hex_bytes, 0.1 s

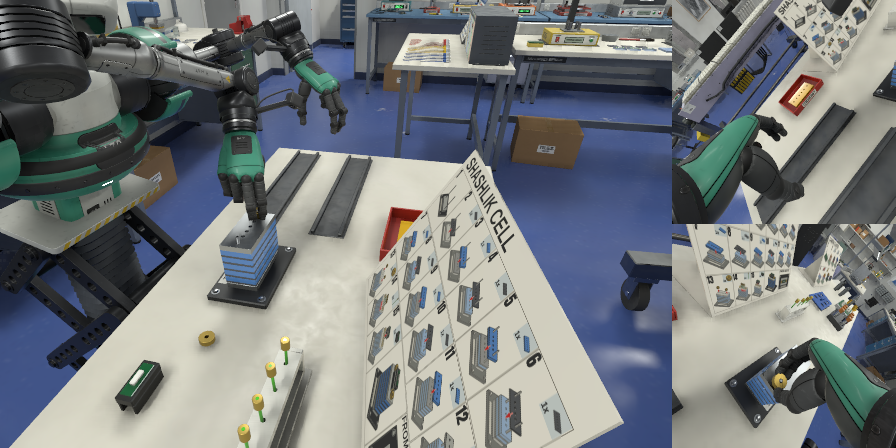R -145 377 632, 0 100 0, 18 0 -98, 17, tips 12 30 124, 24 62 126, 6 62 125, -11 42 56, -22 42 51. L -40 313 912, 0 100 0, -84 0 55, 77, tips 15 -1 124, 24 -93 125, 7 -93 126, -10 -40 66, -22 -39 59. Base. Camera 496, 0 54 84, 100 0 0

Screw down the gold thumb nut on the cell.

800800800800800800CE58008008007F980D80080080080080080080080080080080080080080080080032C800800800800800800800800800800800800800800800800800800
